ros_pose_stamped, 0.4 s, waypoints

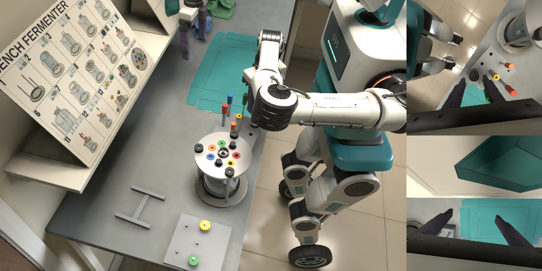R 550 -240 232, 0 0 -100, -39 -92 0, 128. L 325 -14 152, 0 0 -100, 88 47 0, 52. Base. Camera 501 791 973, 1 -63 -77, -100 -2 0
right_pose: {position: {x: 0.5501, y: -0.2397, z: 0.2318}, orientation: {x: -0.980, y: 0.199, z: 0.000, w: 0.001}}
right_gripper: {position: 0.1280}
left_pose: {position: {x: 0.3247, y: -0.0136, z: 0.1523}, orientation: {x: -0.516, y: -0.857, z: -0.001, w: 0.001}}
left_gripper: {position: 0.0524}
base: {forward: 0.0000, left: 0.0000, turn_left: 0.000}

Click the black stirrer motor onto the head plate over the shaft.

right_pose: {position: {x: 0.5501, y: -0.2397, z: 0.2320}, orientation: {x: -0.979, y: 0.202, z: -0.001, w: 0.002}}
left_pose: {position: {x: 0.3233, y: -0.0150, z: 0.1429}, orientation: {x: -0.519, y: -0.855, z: 0.000, w: 0.000}}
